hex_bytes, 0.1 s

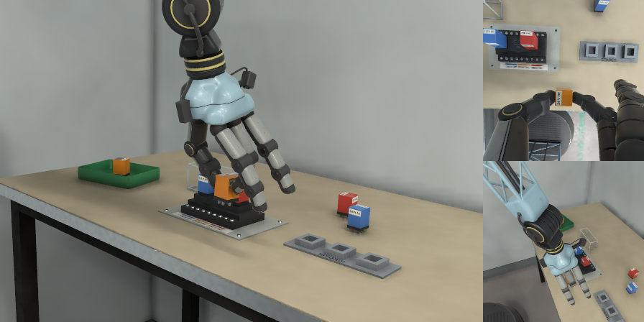R -15 224 888, 19 96 20, 73 -1 -68, 23, tips 0 -24 175, 30 100 175, 0 22 177, -30 94 176. Camera 347, 1 21 98, 100 -4 0

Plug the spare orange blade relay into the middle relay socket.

8317C97FA7D87E5899F25800800800800800800800800800800800800
